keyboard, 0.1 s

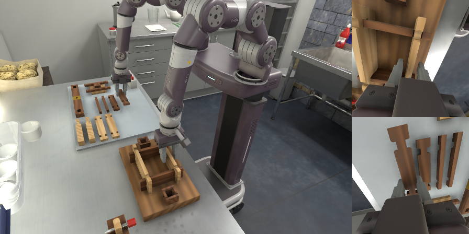R -279 611 1067, -11 99 -1, -89 -10 -44, 31. L -3 591 579, 0 100 -1, 91 0 42, 36. Base. Camera 673, 2 58 81, 100 -4 0

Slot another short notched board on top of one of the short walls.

R> d6 r6 s17 k1 q1 j4 x31 L> r6 s1
